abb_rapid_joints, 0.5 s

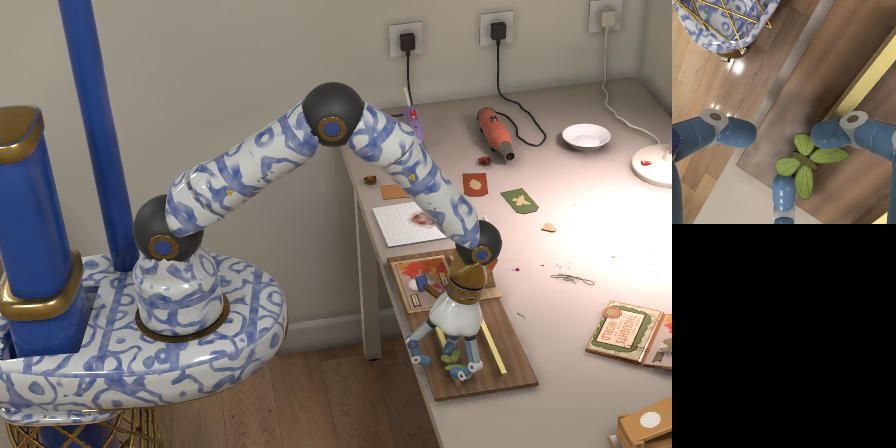R joints 2 48 1 96 -4 50 -8, 493 -20 29, -24 -4 -97, 95 17 -25, 45, tips 0 -30 133, 26 15 132, -26 15 132. Torso joints 498. Base. Camera 399 -1491 1292, -4 84 -55, 100 1 -6
MoveAbsJ [1.7,48.4,0.6,95.9,-3.9,49.8,-8.3], vmax, fine, tool0;
g_MoveTo 44.6;
Set_thumb [0.0,-30.5,132.7];
Set_index [26.0,15.3,131.9];
Set_middle [-26.2,15.1,131.8];
Set_torso [497.8];
Set_base [0.0,0.0,0.0];

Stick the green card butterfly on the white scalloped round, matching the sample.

MoveAbsJ [1.8,47.9,0.6,96.0,-3.9,50.4,-8.4], vmax, fine, tool0;
g_MoveTo 43.6;
Set_thumb [0.0,-30.5,132.3];
Set_index [25.4,15.2,132.4];
Set_middle [-25.5,14.9,132.3];
